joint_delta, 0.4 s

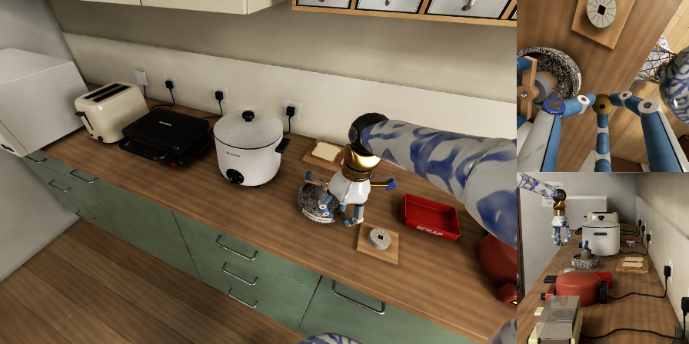R joints 14 13 46 103 -11 67 -141, 426 177 141, 1 0 -100, -100 6 -1, 23, tips 0 -20 146, 17 9 145, -16 9 145. Torso joints 499. Base. Camera 12 190 629, 64 35 -69, 48 -88 0

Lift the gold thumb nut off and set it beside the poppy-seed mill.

R452550448587458377701485t500517491i485489491m517487489
